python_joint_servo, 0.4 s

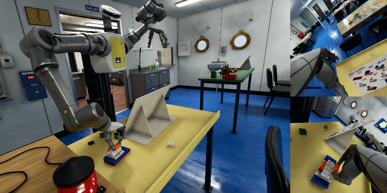R joints 16 91 -78 85 -14 44 41, 340 -540 85, 0 3 -100, 24 97 3, 14, tips 15 28 133, 16 69 135, 7 48 67, -12 46 60. L joints 121 44 -81 115 -87 78 -94, 432 -42 542, -9 5 -99, -97 21 10, 104, tips 9 10 133, 25 -112 135, 6 -113 135, -11 -113 131. Torso joints 822. Base. Camera 683 -1054 477, -32 91 -27, 95 31 -8
right.servo_j([0.273, 1.586, -1.366, 1.491, -0.247, 0.767, 0.719])
right.gripper.move(0.014)
right.move_thumb(0.015, 0.028, 0.133)
right.move_index(0.016, 0.069, 0.135)
right.move_middle(0.007, 0.048, 0.067)
right.move_ring(-0.012, 0.046, 0.060)
left.servo_j([2.120, 0.768, -1.414, 1.999, -1.519, 1.368, -1.648])
left.gripper.move(0.104)
left.move_thumb(0.009, 0.010, 0.133)
left.move_index(0.025, -0.112, 0.135)
left.move_middle(0.006, -0.113, 0.135)
left.move_ring(-0.011, -0.113, 0.131)
torso.move(0.822)
base.move(0.000, 0.000, 0.000)

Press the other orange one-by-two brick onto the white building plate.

right.servo_j([0.297, 1.565, -1.378, 1.464, -0.275, 0.771, 0.742])
right.gripper.move(0.000)
right.move_thumb(0.019, 0.062, 0.121)
right.move_index(0.022, 0.037, 0.120)
